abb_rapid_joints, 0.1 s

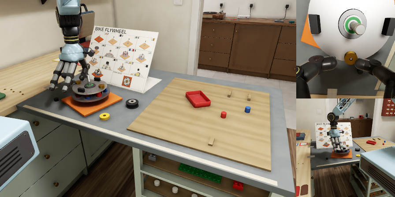R joints 15 49 38 103 -39 46 -131, 696 149 84, -6 0 -100, -99 9 6, 34, tips 0 -29 158, 30 121 160, 0 28 160, -30 124 158. Torso joints 548. Camera -69 -413 474, 84 25 -48, 28 -96 -2
MoveAbsJ [15.1,49.0,38.5,102.6,-39.1,46.2,-131.3], vmax, fine, tool0;
g_MoveTo 33.6;
Set_thumb [0.0,-28.8,158.0];
Set_index [30.3,120.8,160.5];
Set_middle [0.0,28.2,160.1];
Set_ring [-30.3,123.7,157.7];
Set_torso [548.4];

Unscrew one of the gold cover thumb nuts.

MoveAbsJ [17.8,48.0,38.4,104.7,-39.5,45.1,-132.9], vmax, fine, tool0;
g_MoveTo 31.1;
Set_thumb [0.0,-28.8,158.1];
Set_index [30.3,123.8,157.5];
Set_middle [0.0,26.7,159.6];
Set_ring [-30.3,124.3,157.0];
